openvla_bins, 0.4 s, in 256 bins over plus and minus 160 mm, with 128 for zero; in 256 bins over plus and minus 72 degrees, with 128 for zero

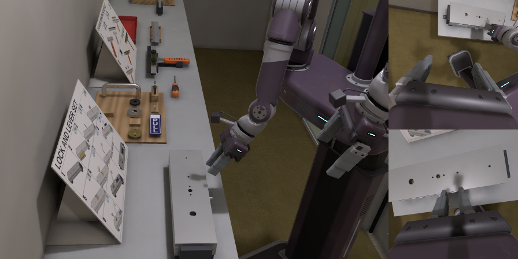R 54 107 1190, -57 71 41, -9 -55 83, 26. L 283 49 860, -41 67 62, 4 -66 75, 94. Base. Camera 879, 8 -82 -56

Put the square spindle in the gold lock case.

74 84 185 128 131 128 70 128 128 128 128 128 128 255 128 128 128
